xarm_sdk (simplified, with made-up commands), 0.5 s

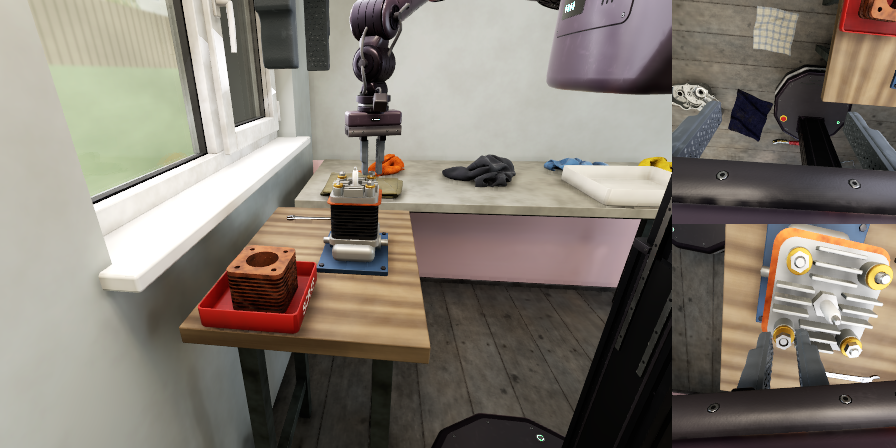R 398 -231 194, 0 0 -100, 96 27 0, 20. L 434 227 400, 0 0 -100, 0 -100 0, 110. Base. Camera 369 512 383, 14 -91 -40, -99 -14 -2
right.set_servo_cartesian([398.2, -231.5, 193.9, 179.8, 0.0, 105.7])
right.set_gripper_position(154)
left.set_servo_cartesian([433.9, 226.8, 399.5, -179.9, 0.0, -0.1])
left.set_gripper_position(850)
base.move(0.0, 0.0, 0.0)

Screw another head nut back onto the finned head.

right.set_servo_cartesian([398.1, -231.5, 193.8, 180.1, 0.0, 104.8])
right.set_gripper_position(0)
left.set_servo_cartesian([434.0, 226.6, 399.2, -180.0, 0.0, -0.1])
